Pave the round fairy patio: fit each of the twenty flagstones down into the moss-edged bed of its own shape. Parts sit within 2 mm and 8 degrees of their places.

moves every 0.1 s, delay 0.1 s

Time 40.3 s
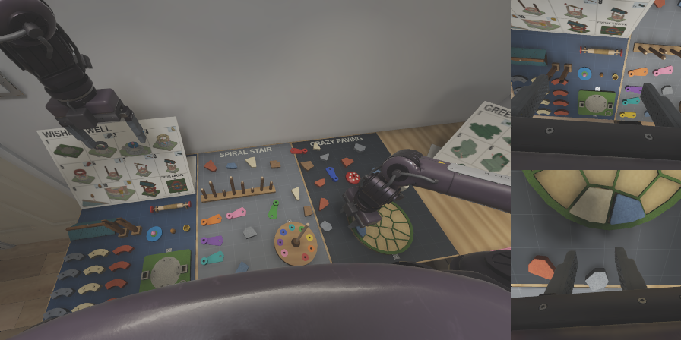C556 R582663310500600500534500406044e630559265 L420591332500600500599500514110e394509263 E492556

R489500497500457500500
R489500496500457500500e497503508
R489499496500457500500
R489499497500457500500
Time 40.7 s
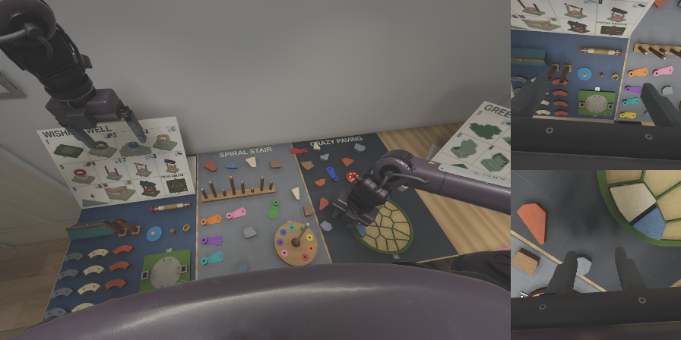C556 R577663309500600500585500447044e629561268 L420591332500600500599500514110e394509263 E492556

R489500496500457500500
R489500497500457500500
R489500497500457500500
R489500497500457501500
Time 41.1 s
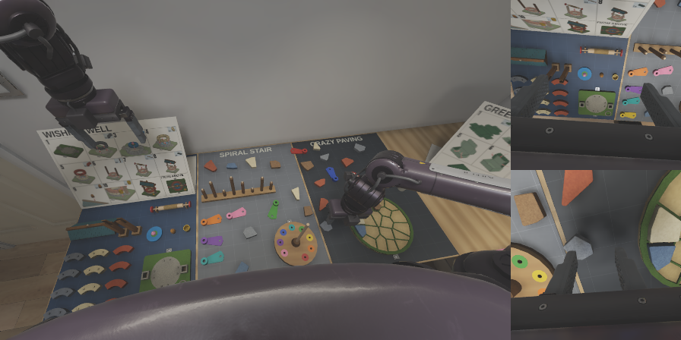C556 R572663308501600500599499511044e628563270 L420591332500600500599500514110e394509263 E492556

R490500496500458501500
R491500497500462500500
R493500498500468500500
R495500498500479500500
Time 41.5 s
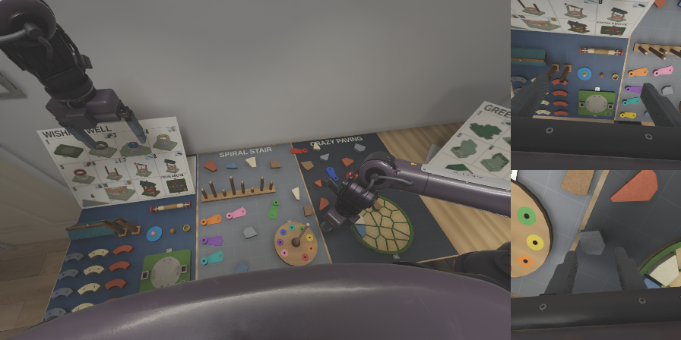C556 R568663307500600500574500567044e627565273 L420591332500600500599500514110e394509263 E492556

R497500498500488500500
hold
R500500499
hold
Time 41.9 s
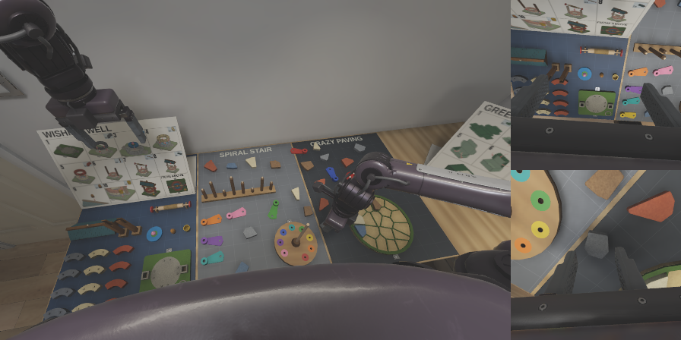C556 R566664306500600500557500582044e626566274 L420591332500600500599500514110e394509263 E492556

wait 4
R501500499
hold
hold
hold
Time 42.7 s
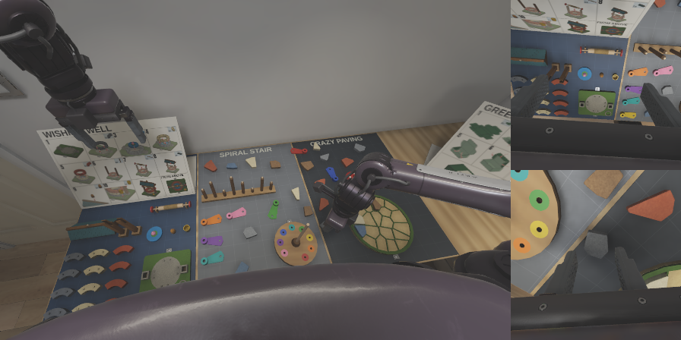C556 R567664306500600499557500582044e626566273 L420591332500600500599500514110e394509263 E492556

R499512499
R499523499501500500500
R500520499
R500512499
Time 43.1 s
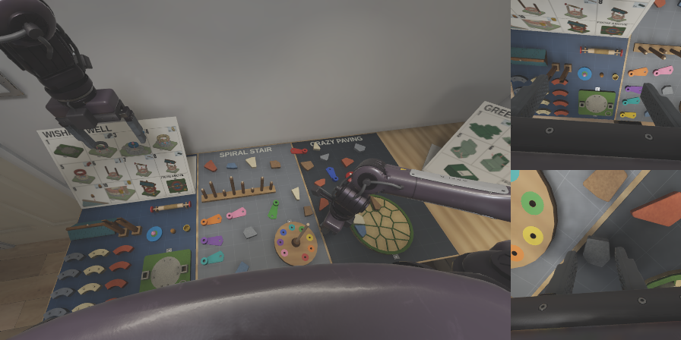C556 R567670306500600500558500582044e625568274 L420591332500600500599500514110e394509263 E492556

R500505499
R500501499
hold
R500500499500500500482
hold
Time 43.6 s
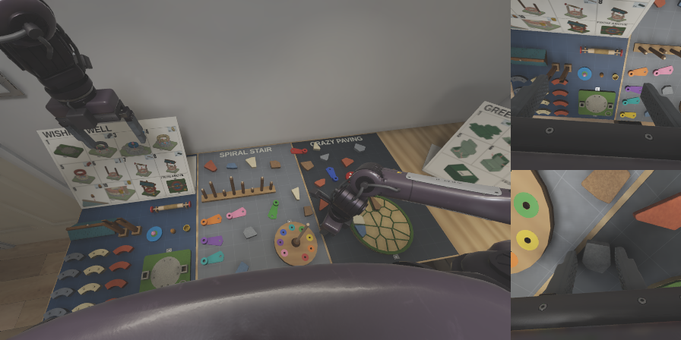C556 R566673306500600500557500582044e625569274 L420591332500600500599500514110e394509263 E492556

hold
hold
R500500499
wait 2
R500500499500500500490
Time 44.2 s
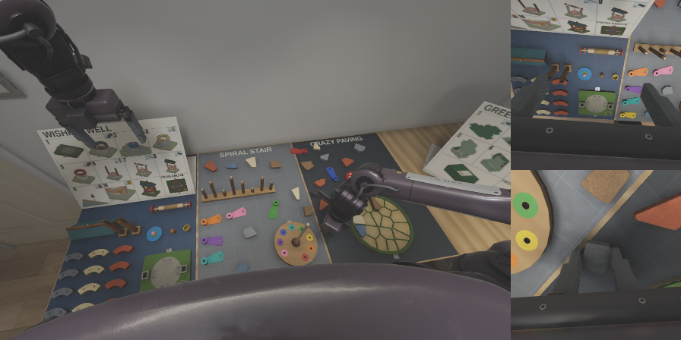C556 R566673306500600500557500582033e625569274 L420591332500600500599500514110e394509263 E492556

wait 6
R500491499
R501482499500501500500
R505478501500508500500
R511480502500517500500
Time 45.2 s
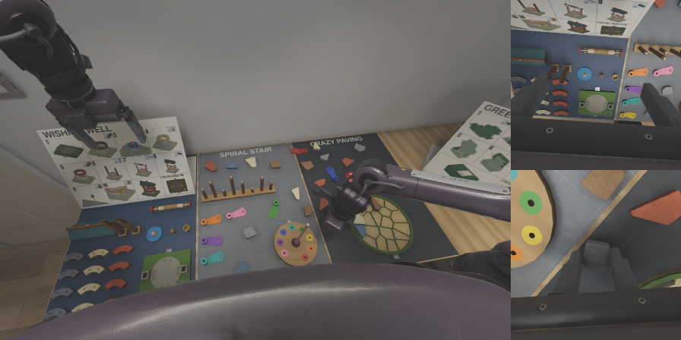C556 R567668306500600500559500581033e625568273 L420591332500600500599500514110e394509263 E492556

R520484504500526500500
R527489506500534500500
R531494507500539500500
R532497507500542500500
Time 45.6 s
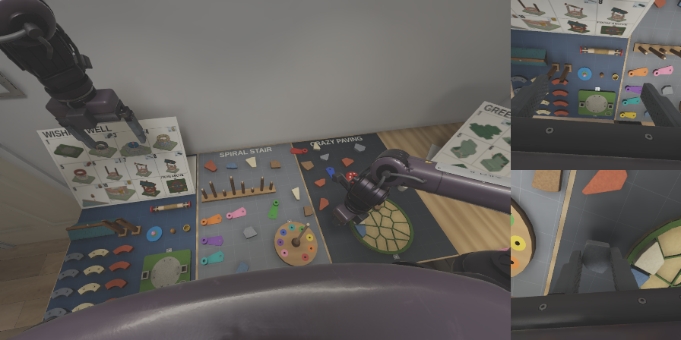C556 R577662309500600500588500547033e629561269 L420591332500600500599500514110e394509263 E492556

R532499507500544500500
R532500507500545500500
R532499506500545499500
R532499507501544499500
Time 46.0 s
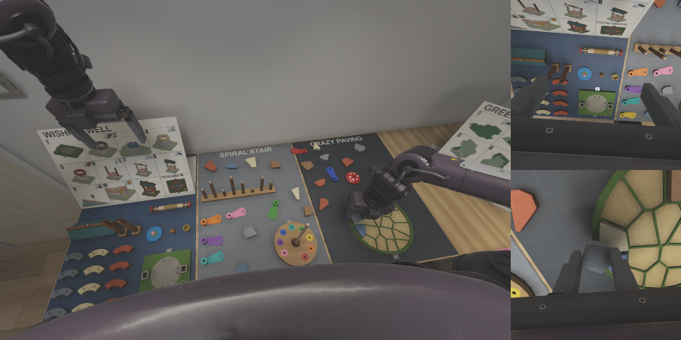C556 R591662312500600499598500481033e631556263 L420591332500600500599500514110e394509263 E492556

R532499507501544500500
R531499506500544500500
R532499506500545500500
R532499507500544500500
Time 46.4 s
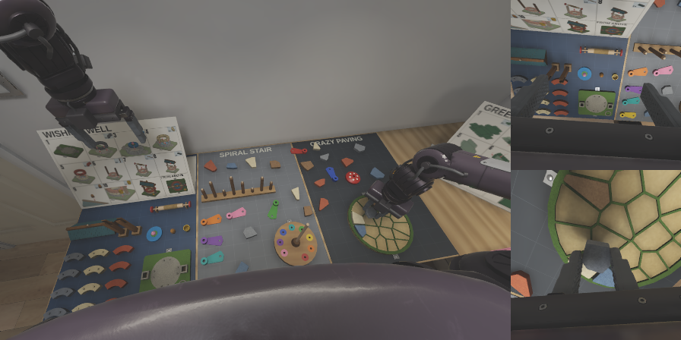C556 R605662316500600500564500423033e632552260 L420591332500600500599500514110e393509263 E492556

R531500507500544500500
R529502506500543499500
R525505505500539499500
R519506504500532500500
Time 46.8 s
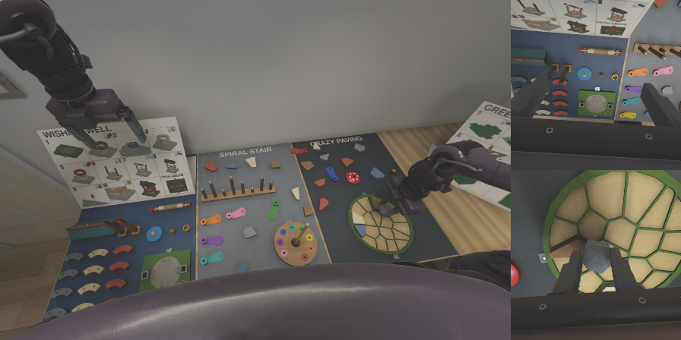C556 R619663319500600500502500400033e633551259 L420591332500600500599500514110e393509263 E492556

R511506502500522500500
R504504500501512499500
R501502499501505499500
hold
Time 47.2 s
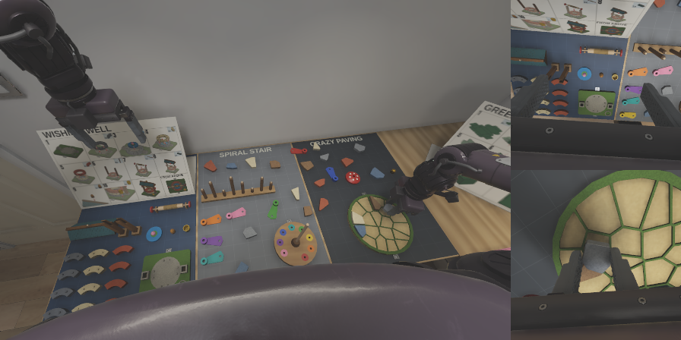C556 R624665320500600500473501404033e632552260 L419591332500600500599500514110e393509263 E492556

hold
R499499498500500500500
hold
R499500499
R499506499
R500512499
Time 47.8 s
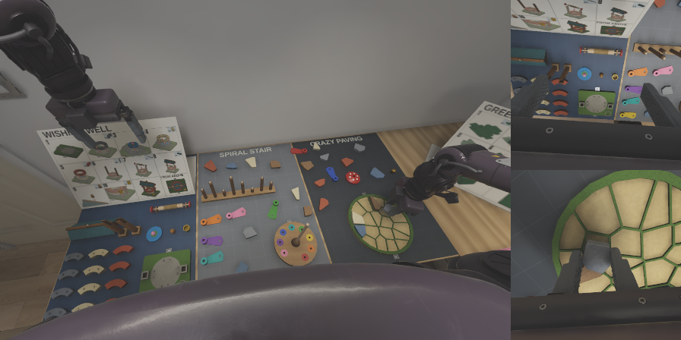C556 R624666320500600500472501404033e632553260 L420591332500600500599500514110e393509263 E492556

R500511499500500500500
R500507500500500500510
R499503499500500500507
R499500499
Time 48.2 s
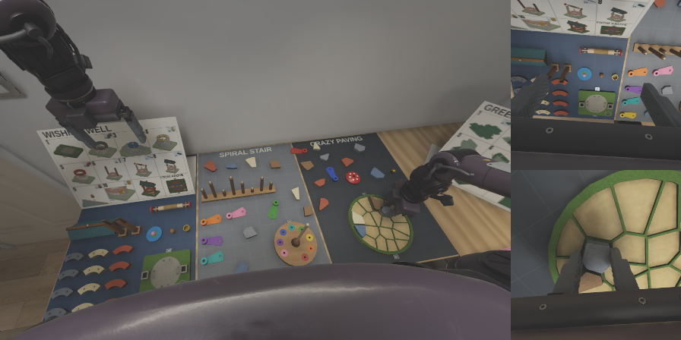C556 R624670320500600500472500404033e632555261 L419591332500600500599500514110e393509263 E492556

hold
hold
hold
hold
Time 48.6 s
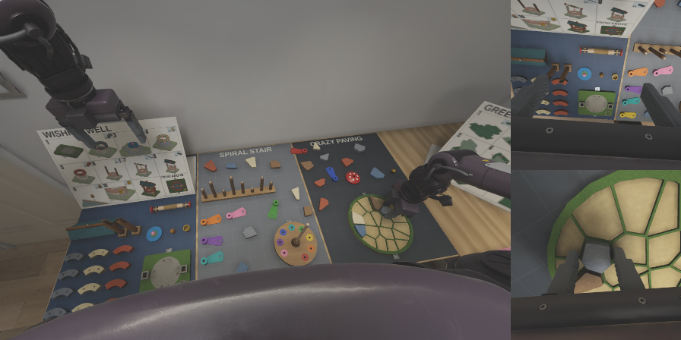C556 R624671320500600500472500404040e632555262 L420591332500600500599500514110e393509263 E492556

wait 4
R499498499
hold
R499499499
hold
R499498499
R499490499
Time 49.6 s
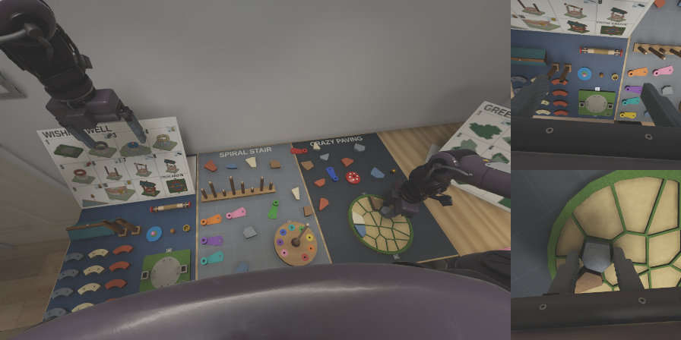C556 R624671320500600500472500404040e632555262 L420591332500600500599500514110e393509263 E492556

R497482499500499500507
R486482501500493500500
R474486503500486500500
R463492505500482500500
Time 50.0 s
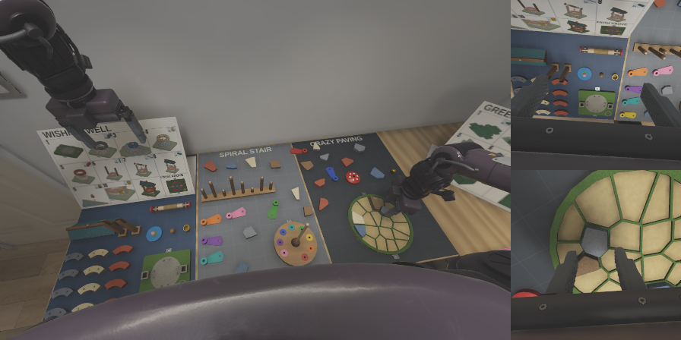C556 R620664321500600500480500402047e632553260 L419591332500600500599500514110e393509263 E492556

R457496507500482500500
R454498507500482500500
R454499506500482500500
R454499506500482500500
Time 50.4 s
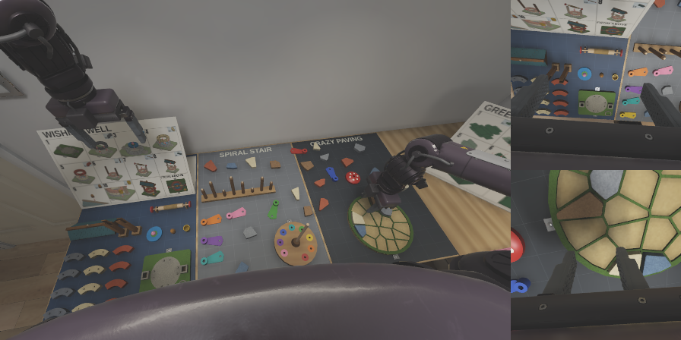C556 R601663324500600500508500400047e631558265 L420591332500600500599500514110e394509263 E492556

R454499506500483500500
R454499506500483500500
R455499506500482500500
R461500506500482500500
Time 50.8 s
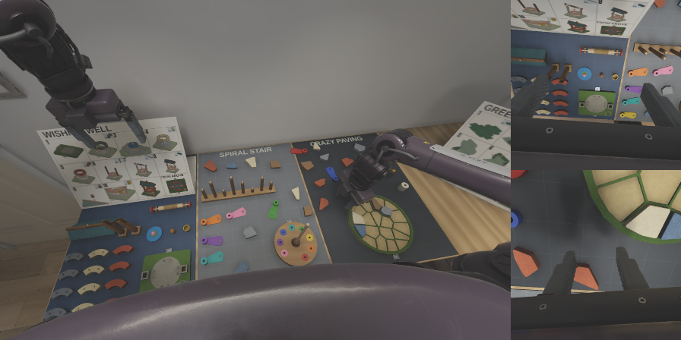C556 R581663327500600500535500406047e626566273 L420591332500600500599500514110e394509263 E492556

R470501504500483500500e486510520
R481501502500487500500e490506514
R489501500500491500500
R495500499500495500500
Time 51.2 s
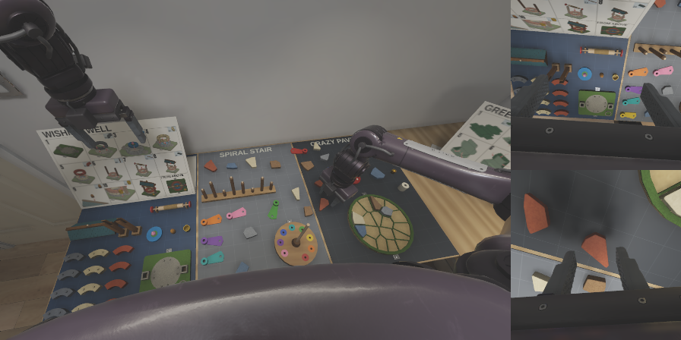C556 R569663329500600500555500417047e621571281 L420591332500600500599500514110e394509263 E492556

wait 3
R500500499
hold
R500500499
R500500499
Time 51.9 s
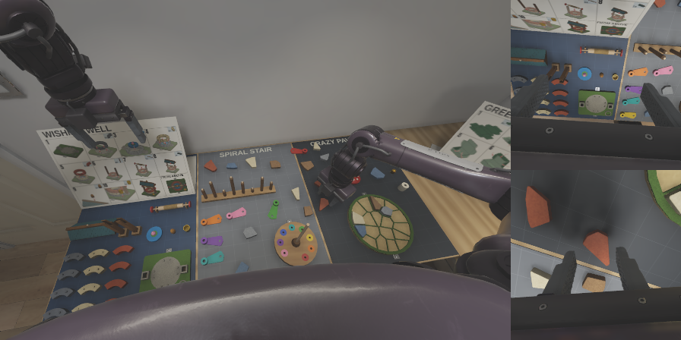C556 R568664329500600500557500418047e620572282 L420591332500600500599500514110e394509263 E492556

hold
hold
R500512499
R500524499
R500521499
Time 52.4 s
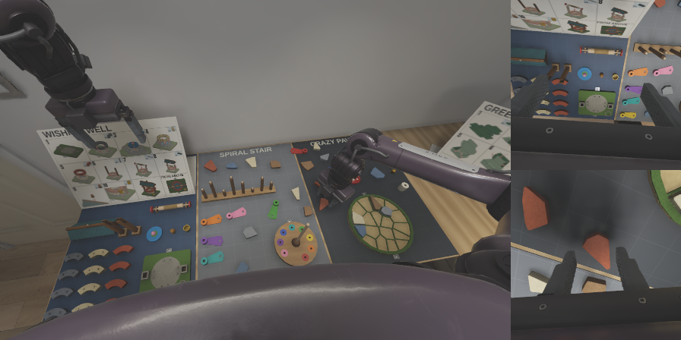C556 R569668329501600500557499418047e619573282 L420591332500600500599500514110e394509263 E492556

R500512499500500501481
R500505499
R500502499
hold
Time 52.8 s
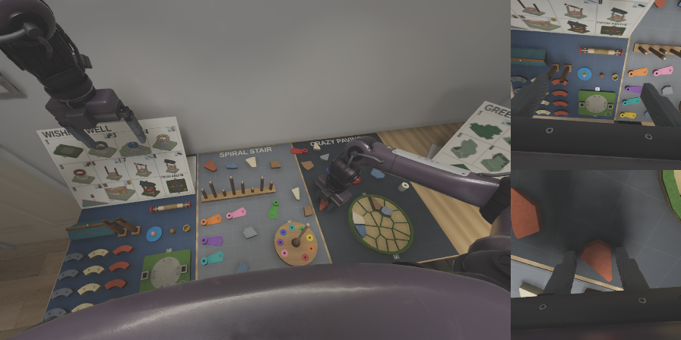C556 R569673329500600500557500418045e618575282 L420591332500600500599500514110e394509263 E492556

hold
hold
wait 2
R500499499501500500490
R500498499
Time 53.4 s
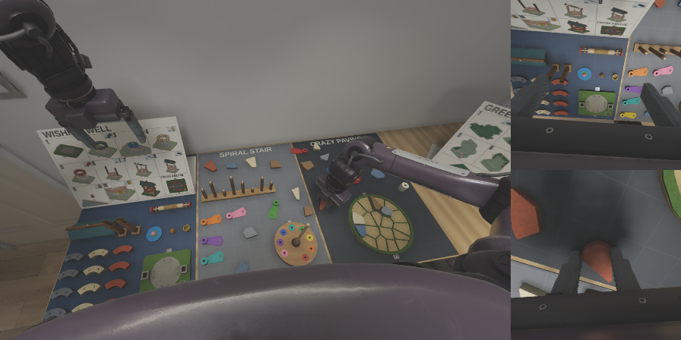C556 R569673330500600500557500418035e618575282 L420591332500600500599500514110e394509263 E492556

R500490498
R502481498500499499500
R511477496500495499500
R521477493500491500500
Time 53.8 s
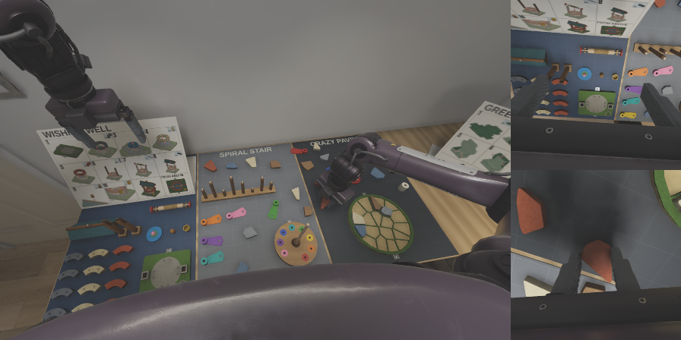C556 R569667329500600500559500419035e619574281 L420591332500600500599500514110e394509263 E492556

R534483489500489501500
R544491486499489500500
R548496485500489500500
R549499485500489500500
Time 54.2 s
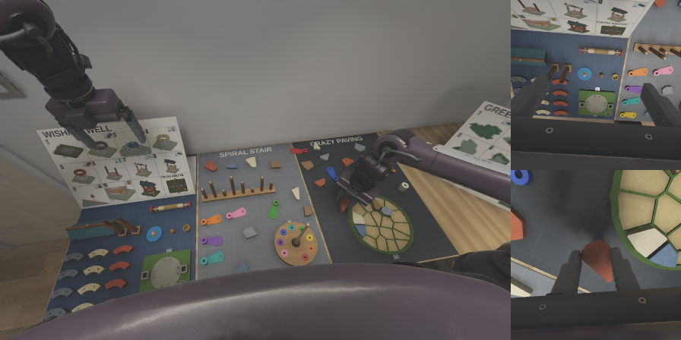C556 R586661325500600500571500430035e627564273 L420591332500600500599500514110e394509263 E492556

R549500485500489500500
R547501485500490500500
R539503487500489500500
R529506490500489500500
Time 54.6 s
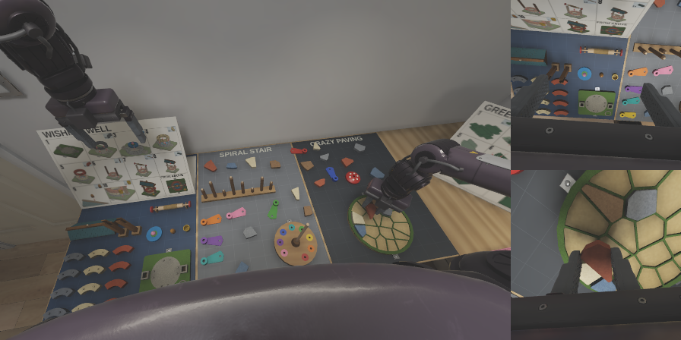C556 R607662318500600500582500443035e632554262 L420591332500600500599500514110e393509263 E492556

R518508494501492500500
R509507496501494499500
R502503498
hold
